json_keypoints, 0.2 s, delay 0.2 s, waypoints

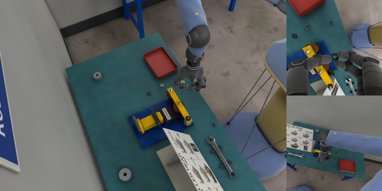R 543 -204 141, 0 0 -100, -91 41 0, 12, tips 0 -19 159, 15 18 161, -15 14 160. Base. Camera 909 352 1182, -11 -50 -86, -93 35 -8
{"arm": {"points": [542.5, -204.8, 260.7, 557.5, -210.9, 140.7, 528.5, -197.8, 140.6], "thumb": [0.0, -18.8, 158.9], "index": [15.2, 17.5, 160.7], "middle": [-15.2, 13.6, 160.2]}, "base": [0.0, 0.0, 0.000]}

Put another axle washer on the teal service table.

{"arm": {"points": [521.6, -217.7, 242.0, 531.2, -218.4, 121.9, 511.3, -216.6, 122.0], "thumb": [0.0, -14.0, 156.7], "index": [15.2, 12.0, 158.1], "middle": [-15.2, 10.6, 158.9]}, "base": [0.0, 0.0, 0.001]}
